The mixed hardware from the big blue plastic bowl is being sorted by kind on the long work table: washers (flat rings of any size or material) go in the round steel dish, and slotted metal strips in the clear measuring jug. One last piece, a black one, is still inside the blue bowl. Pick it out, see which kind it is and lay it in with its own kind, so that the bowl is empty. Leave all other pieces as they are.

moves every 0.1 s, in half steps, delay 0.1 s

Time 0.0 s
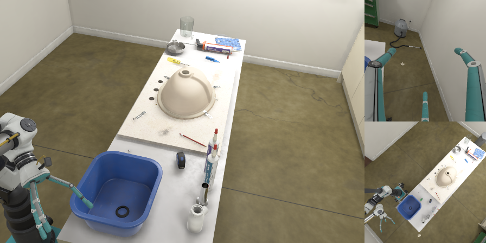C540 R429718380559550436427498431175t500404700i583548700m417548700e362656346

R498498503
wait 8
R499498506
R505502519502498504500t500506500i495497500m505497500
R512506535507498509500t500512500i490494500m510494500
R523512555512496514500t500511500i490494500m510494500
R529516573515494518500t500511500i491495500m509495500
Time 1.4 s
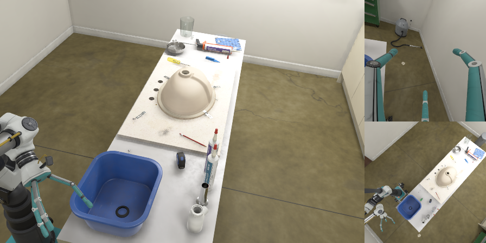C540 R429719383558552438428497431165t500411700i577544700m423544700e364655347

R538520592519492523500t500511500i490495500m510495500e562494537
R544524605524492526500t500511500i491495500m509495500e570498542
R548526615525492529500t500511500i491494500m509495500e577504543
R549528617527490530500t500511500i491494500m509494500e579514543
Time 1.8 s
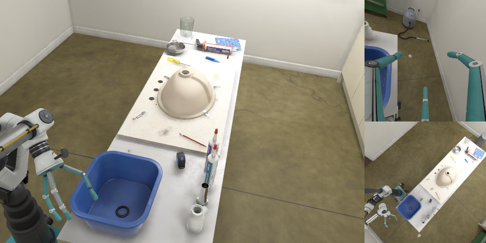C540 R435723397553565445431496428135t500427700i564537700m436537700e374653355

R549530617527490530500t500511500i490495500m509494500e579520543
R550530616527490530500t500511500i490495500m510494500
R548536615527490530500t500511500i490494500m510495500
R549542613528490528500t500511500i490494500m510495500
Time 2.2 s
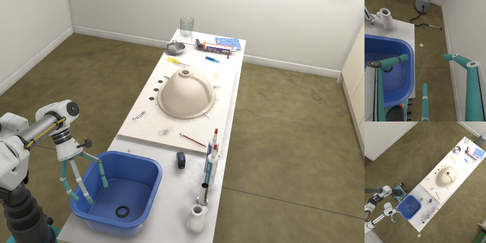C540 R443731420540583461436494423102t500444700i550529700m450529700e393657366

R548554608528490528500t500512500i490494500m510494500
R545564601528490528500t500512490i490494493m510494495
R539578591526490527500t500512479i490494483m510494485e571566529
R536592580524492526500t500512471i490494473m510494474
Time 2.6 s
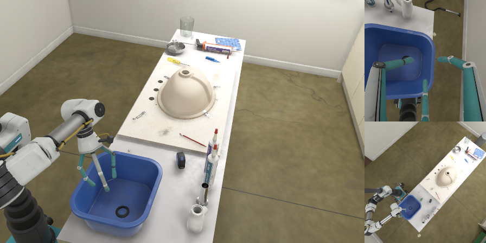C540 R451741439526594476441495419068t500461693i535520695m464521696e406667374

R530604567522492522500t500511480i491495477m509495475
R526614555520492521500t500510491i491495487m509495485
R519622539518494517500t500500498i499499499m501499500
R511626528516496516500t500512493i486492492m513492492
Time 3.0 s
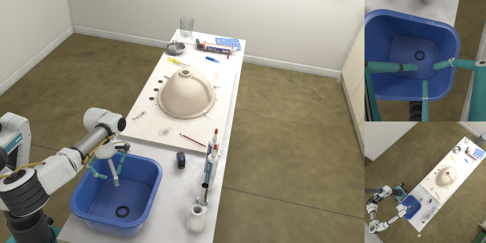C540 R455757450514598487445497417040t500474668i523513669m476514669e415677377

R507620516513496513500t500503499i497498498m504498497e529584490
R502612508510496511500t500510496i489494493m512493492e520572486
R501598503508496507500t500496503i505503503m496503503
R499588502506498506500t500496503
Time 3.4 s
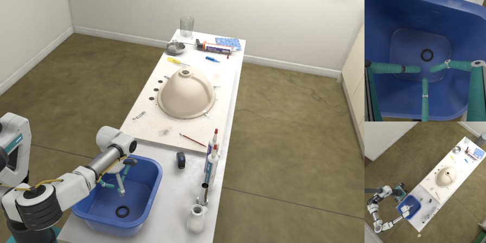C540 R456778454505600495447498415022t500482665i515508664m485508664e421691376

R499574502506498506500
R500562500m498501501
R500548500505500503500
R499534502503500502500
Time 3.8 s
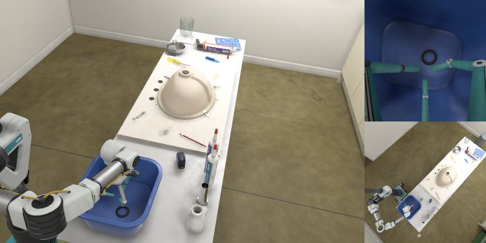C540 R456792454501600498449499414032t500478668i520511667m481511667e423700375

R499520502
hold
hold
hold
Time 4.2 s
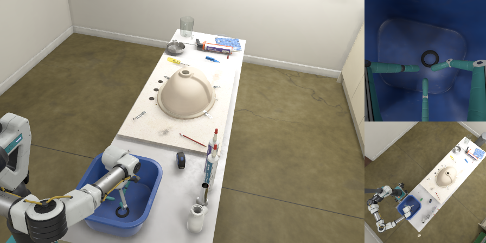C540 R456797454500600500449500414032t500478668i520511667m481511668e423703374

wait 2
R500496504
hold
R499496506
R498496503
hold
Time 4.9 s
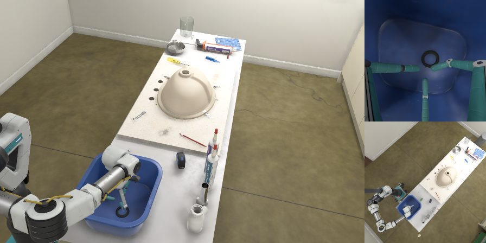C540 R456797455500600500449500414032t500478668i520511667m481511668e423703375

hold
hold
R500510504
R500524507
R501542510
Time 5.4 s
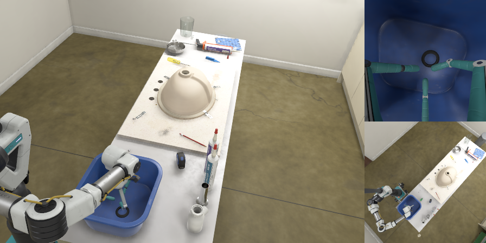C540 R456797455500600500449500414032t500478668i520511667m481511668e423703375

R501554510
R500556507
R500552504
R500540504
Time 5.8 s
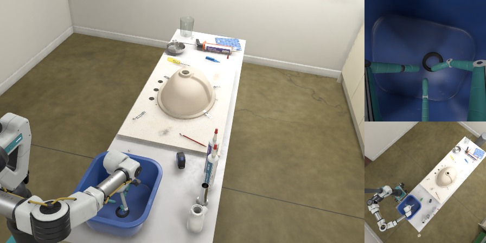C540 R456805456500600500449500414032t500478668i520511667m481511668e425708376

R499532502
R499522502
R499516502
hold
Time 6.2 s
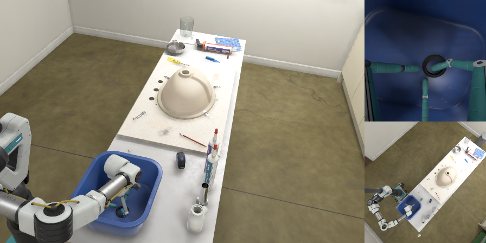C540 R456811456500600500449500414032t500478668i520511667m481511668e425712377

hold
Rt500498501
hold
Rt500498502
Ri500500501
Rt500503501i496498500m504498500
Rt500504501
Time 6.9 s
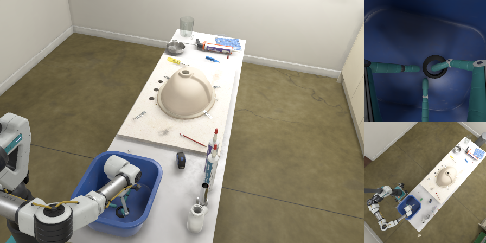C540 R456812456500600500449501414031t500479666i520511667m481511667e425712377

Ri496498500m504498500
Rt500504501i496498500m504498500
R496504500t500503501m504498500
Rt500503501i496498500m504497500
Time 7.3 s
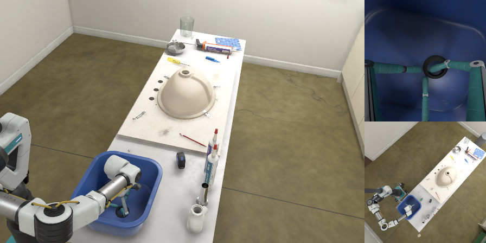C540 R457812456500600500449501414018t500485666i514508667m487508667e425712377

Rt500503502i496498501m503497501
Rt500503502i496498501m503498501
Rt500503502i496498501m504498501
Rt500499501i501500500m501500500
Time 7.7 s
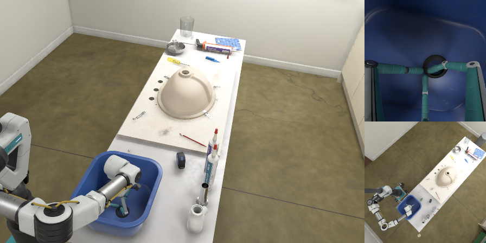C540 R456812456500600500449501414010t500489667i510506668m490505668e425712377

Rt500501499i497498498m503499498
Rt500503498i495497497m505498497
R498500499
R497490501m504498498
